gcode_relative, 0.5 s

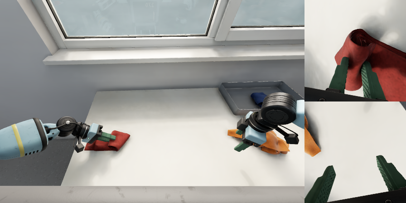R 372 -356 902, 0 0 -100, -87 49 0, 70. L 427 206 795, 4 -76 -64, -4 64 -76, 23. Base. Head 0 48. Camera 157 0 1379, 67 0 -74, 0 -100 0

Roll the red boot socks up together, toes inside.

T2 G91 G1 X0.3 Y-1.1 Z4.6 A0.0 B0.0 C0.0 S28.3
